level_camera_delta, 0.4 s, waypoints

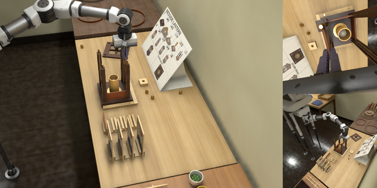R -59 1029 1308, -1 100 -3, -97 -2 -23, 5. Base. Camera 1275, 2 70 71, 100 -2 0

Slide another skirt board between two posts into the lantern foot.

R502583500498500511502 B500500500
